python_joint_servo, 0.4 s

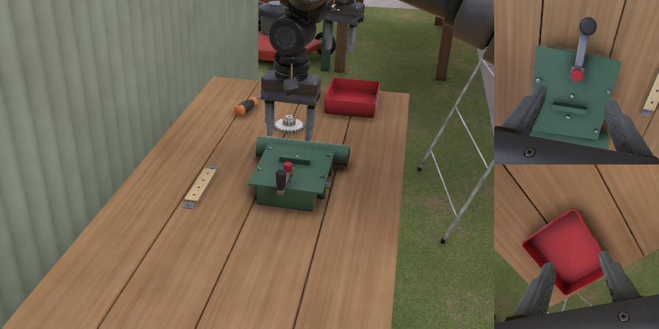R joints 107 43 -130 69 -67 21 -143, 590 -483 182, 0 0 -100, 98 -19 0, 54. L joints 108 -5 -128 85 -52 21 98, 539 20 164, 1 0 -100, 99 13 1, 70. Torso joints 804. Base. Camera 144 1074 721, 37 -79 -49, -91 -42 -1
right.servo_j([1.860, 0.744, -2.262, 1.205, -1.178, 0.370, -2.494])
right.gripper.move(0.054)
left.servo_j([1.889, -0.087, -2.240, 1.486, -0.900, 0.366, 1.719])
left.gripper.move(0.070)
torso.move(0.804)
base.move(0.000, 0.000, 0.000)

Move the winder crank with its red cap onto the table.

right.servo_j([1.862, 0.742, -2.262, 1.205, -1.181, 0.371, -2.490])
left.servo_j([1.800, -0.028, -2.212, 1.499, -0.899, 0.268, 1.701])
left.gripper.move(0.042)
torso.move(0.803)
